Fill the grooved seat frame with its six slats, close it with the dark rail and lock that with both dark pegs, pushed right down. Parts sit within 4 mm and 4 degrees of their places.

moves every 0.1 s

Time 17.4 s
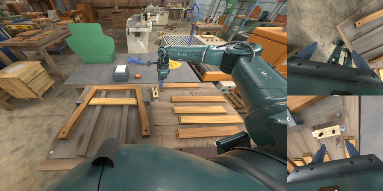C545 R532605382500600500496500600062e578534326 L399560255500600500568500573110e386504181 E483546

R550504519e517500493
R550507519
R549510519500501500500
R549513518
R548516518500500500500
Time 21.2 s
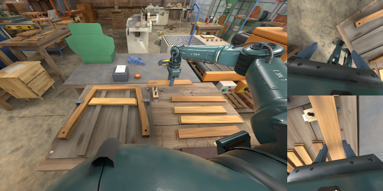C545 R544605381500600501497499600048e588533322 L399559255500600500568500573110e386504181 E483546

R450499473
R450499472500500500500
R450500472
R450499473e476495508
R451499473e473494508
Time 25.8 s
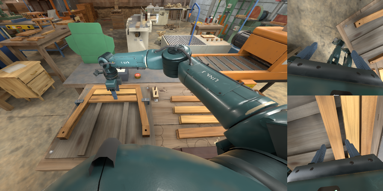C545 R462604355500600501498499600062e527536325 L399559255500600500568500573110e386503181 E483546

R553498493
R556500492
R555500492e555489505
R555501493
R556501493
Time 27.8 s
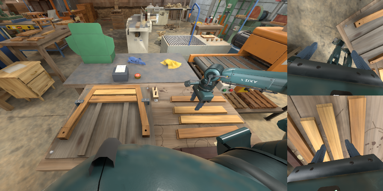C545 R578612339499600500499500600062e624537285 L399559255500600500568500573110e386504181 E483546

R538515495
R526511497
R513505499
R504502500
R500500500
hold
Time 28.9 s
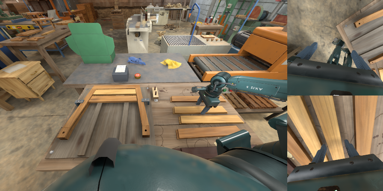C545 R588621338500600500499500600059e627539279 L399559255500600500568500573110e386504181 E483546

R500510500
hold
hold
R500499500500500500477
hold
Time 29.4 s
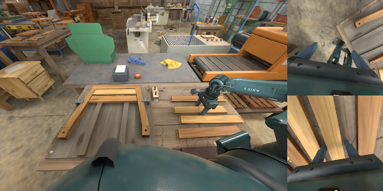C545 R588623338500600500499500600054e626539280 L399559255500600500568500573110e386504181 E483546

hold
hold
hold
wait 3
R500490500
R499478500
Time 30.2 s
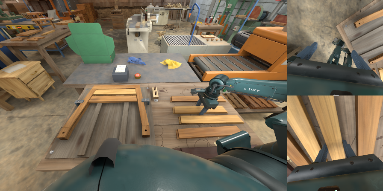C545 R588622338500600500499500600048e626539280 L399559255500600500568500573110e386503181 E483546

R496465500
R491459499
R479466497
R465479495
R453491493e489492526
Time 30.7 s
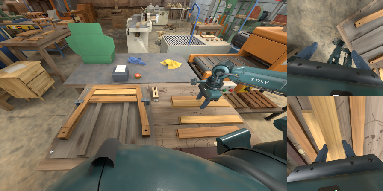C545 R579605337500600500500500600048e626538280 L399559255500600500568500573110e386504181 E483546

R446497492499499500500e484489534
R445500492500499500500e479489537
R444500492e476491539
R445499492e472490539
R444499492e466490541
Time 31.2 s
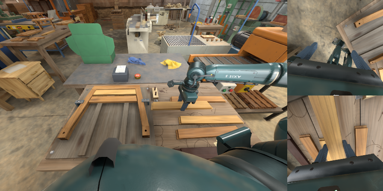C545 R550605333500600500499500600048e615533300 L399560255500600500568500573110e385504181 E483546

R444499492e461491540
R444499492
R445499493500500500500
R445499493
R444500492
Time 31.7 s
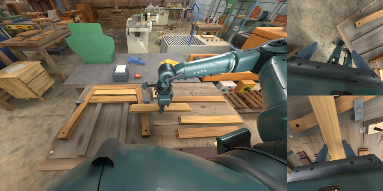C545 R520605329500600500499500600048e591530319 L399560255500600500568500573110e386504181 E483546

R445499492e446498523
R444499492500499500500e445497519
R444499492e444498514
R445500492
R444499493
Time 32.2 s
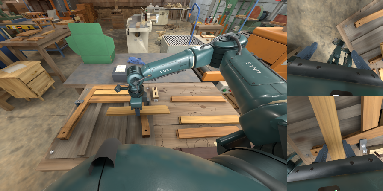C545 R490605324501600500498500600048e562529329 L399559255500600500568500573110e386504181 E483546

R445501493
R444503492
R445506492
R449508493
R459507495
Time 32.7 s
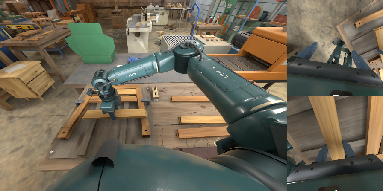C545 R461608320501600500498501600048e533534327 L399559255500600500568500573110e386504181 E483546

R472506497
R487503500
R496501501
hold
hold
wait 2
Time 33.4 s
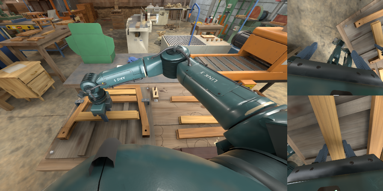C545 R453610319500600500498500600048e526536324 L399559255500600500568500573110e386504181 E483546

R501499500
hold
hold
hold
R499507499
R498516499500499500500
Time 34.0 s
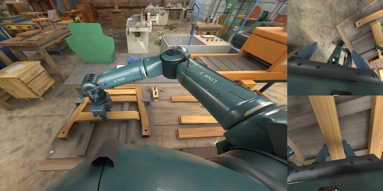C545 R453612319500600500498500600048e526537324 L399559255500600500568500573110e386504181 E483546

R499519501
R500516505
R499509515
R499503526
R499501535
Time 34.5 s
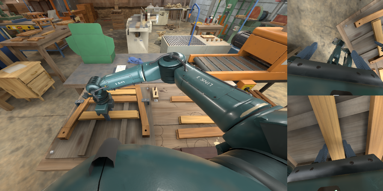C545 R453617327500600500497500600048e525541324 L399559255500600500568500573110e386504181 E483546

R499501538
R499501537
R499501534500500501510
R499500527500500501506
R500500518
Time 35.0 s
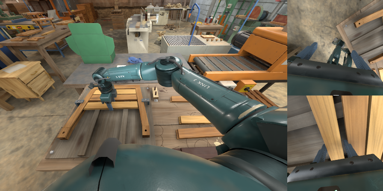C545 R452617343500600499497501600054e523544323 L399559255500600500568500573110e386504181 E483546

R500500509
R500500504
hold
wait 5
R499500500
hold
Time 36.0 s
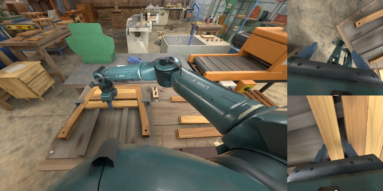C545 R452617345500600500497500600054e522544322 L399559255500600500568500573110e386504181 E483546

hold
hold
R499490500
R501479499
R508471498
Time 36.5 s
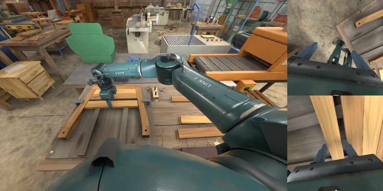C545 R453612345500600500497500600054e523542323 L399559255500600500568500573110e386504181 E483546

R519472497500500499508
R534481495
R548492492500500500500e550483514
R555498491e558486511
R557500491
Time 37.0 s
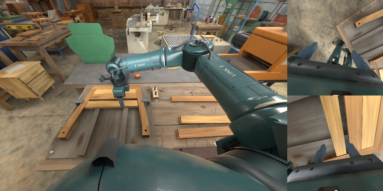C545 R474604341499600501497499600062e544532329 L399559255500600500568500573110e385503181 E483546

R558501491
R557501491
R557501489499499499500
R557501489
R557500488
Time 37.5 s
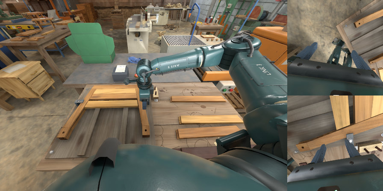C545 R504604336500600500496500600062e574530327 L399559255500600500568500573110e386504181 E483546

R556501487
R556501484e553497476
R554500483500499500500
R554500481
R554501479
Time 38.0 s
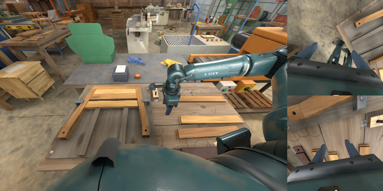C545 R533605327499600500495500600062e602531312 L399559255500600500568500573110e386504181 E483546

R552501478
R551501477
R552503476
R552506476
R551510476
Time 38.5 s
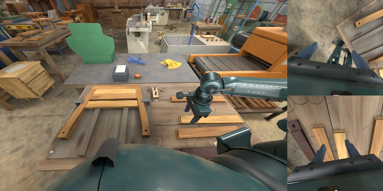C545 R561607315499600500495500600062e625537283 L399559255500600500568500573110e386504181 E483546

R550513477
R548516478500499500500e513514430
R546517479
R536515483
R525511488
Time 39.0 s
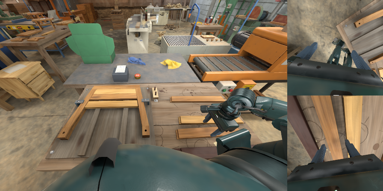C545 R584615304499600500494500600062e631544249 L399560255500600500568500573110e385504181 E483546

R513506494
R505502499
hold
hold
R500508500
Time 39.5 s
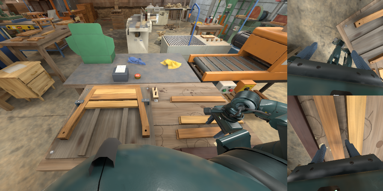C545 R586616303500600500494500600062e631543245 L399560255500600500568500573110e386504181 E483546

R500516500500501500500
R500519501
R500517501
R500511500
Re500502500
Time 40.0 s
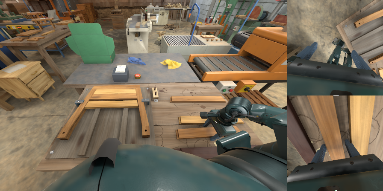C545 R586624303500600500495500600062e631542249 L399560255500600500568500573110e386504181 E483546

hold
R500499500500500500474
hold
hold
hold
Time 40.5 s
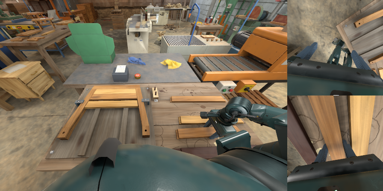C545 R586624303500600500495500600048e631543249 L399560255500600500568500573110e386504181 E483546

hold
hold
R500491500
R499479500
R497466501e499503490
R494458503e499504495
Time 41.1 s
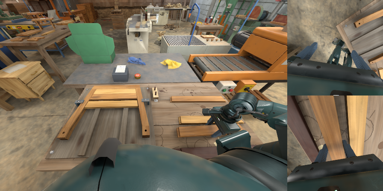C545 R586616303500600500495500600048e631543246 L399560255500600500568500573110e386504181 E483546

R483465508e501502514
R471478513e500497539
R460490519e498491559
R454496522e491488570
R450499523e484485575
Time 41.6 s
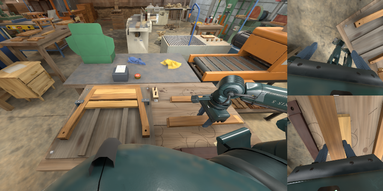C545 R572605310500600500495500600048e630541268 L399560255500600500568500573110e385504181 E483546

R451500524500500500500
R451500523
R450499523e463486561
R449499523e458486556
R450499521
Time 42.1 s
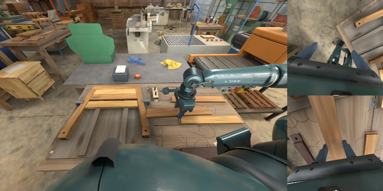C545 R543606323500600500495500600048e613533302 L399560255500600500568500573110e386504181 E483546

R448499517
R447499512
R446499507
R446499502500500500500
R446499495e449496523
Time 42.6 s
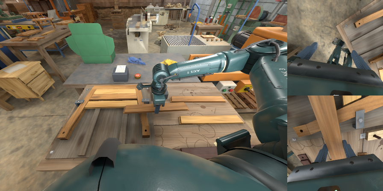C545 R514605329500600500495500600048e587531322 L399560255500600500568500573110e386504181 E483546

R447499490
R447499485501501500500
R449499481
R450499479
R450500479
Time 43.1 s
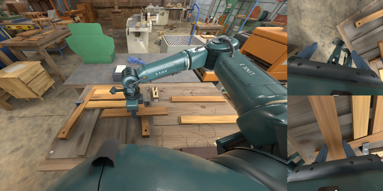C545 R486605321501600500497500600048e558531329 L399560255500600500568500573110e386504181 E483546

R450502479500501501500
R451503479e449504495
R451505479e448503491
R454507479e453507489
R463507483e463509489
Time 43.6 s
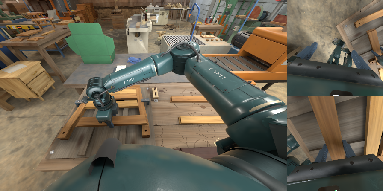C545 R460608309500600500497500600048e531535326 L399560255500600500568500573110e386504181 E483546

R475505490e477506492
R488503495
hold
hold
hold
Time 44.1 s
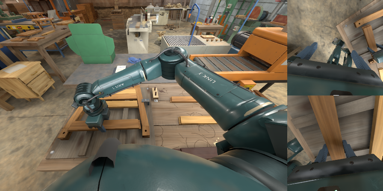C545 R453610306500600500497500600048e524537324 L399560255500600500568500573110e385504181 E483546

hold
R500507500
R499516501
R499520502
R500517505
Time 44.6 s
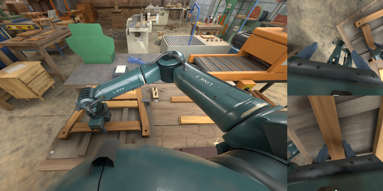C545 R453617307500600500497500600048e524540323 L399560255500600500568500573110e386504181 E483546

R500510515
R499503527
R500501537
R500501540
R499500538
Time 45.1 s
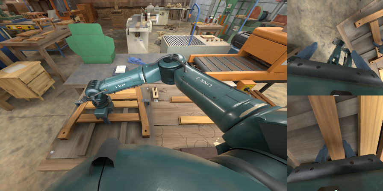C545 R453618323500600500497500600048e525542324 L399560255500600500568500573110e385504181 E483546

R498500535500500500510
R498500527500500500506
R499500517
R500500510
hold
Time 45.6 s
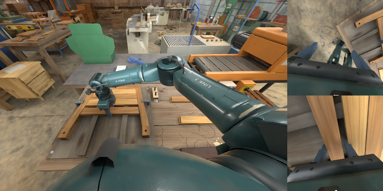C545 R452618333500600500497500600054e524544323 L399560255500600500568500573110e385504181 E483546

hold
hold
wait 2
R500491500
R501480500
R507472500
